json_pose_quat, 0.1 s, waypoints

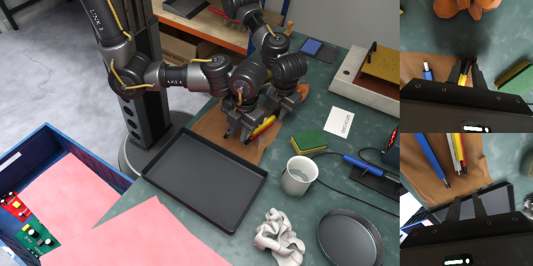R 448 -158 94, 0 0 -100, 98 -18 0, 28. L 495 39 27, 2 10 -99, 98 -22 0, 26. Base. Camera 637 -634 741, -35 51 -79, 83 56 0
{"right": {"position": [0.448, -0.158, 0.094], "rotation": [0.001, -0.768, -0.640, -0.001], "gripper": 0.028}, "left": {"position": [0.495, 0.039, 0.027], "rotation": [0.035, -0.781, -0.623, -0.040], "gripper": 0.026}, "base": [0.000, 0.000, 0.000]}

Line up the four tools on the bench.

{"right": {"rotation": [0.000, -0.765, -0.645, -0.001]}, "left": {"rotation": [0.034, -0.784, -0.619, -0.040], "gripper": 0.018}}
